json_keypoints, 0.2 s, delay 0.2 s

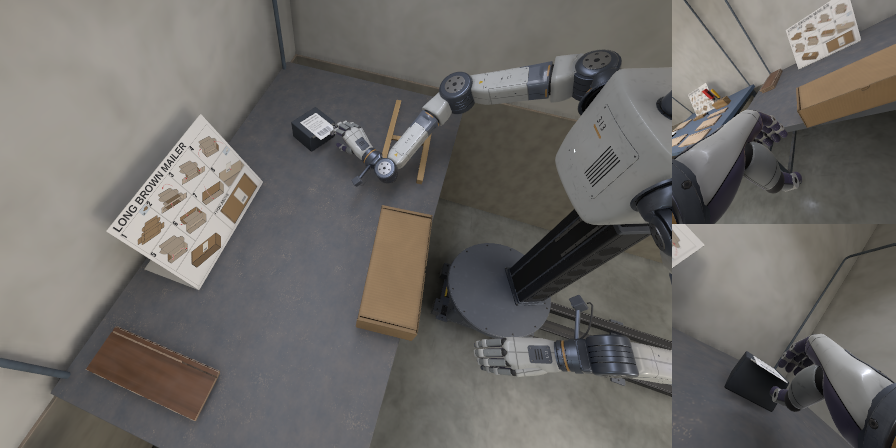R 727 -341 84, 55 -65 -52, 34 -40 85, 32, tips 15 23 125, 21 70 125, 4 70 126, -12 71 122, -27 73 109. L 389 380 132, 26 -18 -95, -96 0 -26, 59, tips 16 -9 124, 21 -84 126, 4 -83 125, -13 -84 122, -27 -86 109. Base. Camera 757 527 982, -1 -50 -86, -100 4 0
{"right": {"points": [660.8, -262.4, 146.7, 717.9, -330.1, 61.7, 735.4, -350.9, 105.9], "thumb": [15.1, 23.5, 124.6], "index": [20.8, 70.1, 125.3], "middle": [4.1, 70.5, 125.6], "ring": [-12.3, 71.0, 121.7], "little": [-27.2, 73.1, 109.1]}, "left": {"points": [357.6, 401.3, 246.0, 350.5, 379.9, 121.7, 426.8, 379.7, 142.6], "thumb": [15.5, -9.4, 124.5], "index": [20.8, -83.6, 125.5], "middle": [3.7, -83.4, 125.1], "ring": [-12.7, -83.8, 121.9], "little": [-27.2, -85.9, 109.4]}, "base": [0.0, 0.0, 0.000]}

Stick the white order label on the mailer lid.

{"right": {"points": [661.6, -262.4, 144.4, 718.8, -329.2, 58.7, 736.5, -350.3, 102.8], "thumb": [15.2, 23.2, 124.7], "index": [20.8, 70.0, 125.8], "middle": [4.2, 70.4, 125.6], "ring": [-12.3, 71.3, 121.7], "little": [-27.2, 73.0, 109.1]}, "left": {"points": [357.5, 401.2, 245.6, 349.8, 380.3, 121.2, 426.4, 380.2, 141.7], "thumb": [15.4, -9.4, 124.5], "middle": [3.7, -83.3, 124.9], "ring": [-12.6, -83.6, 121.9], "little": [-27.3, -86.0, 109.4]}}
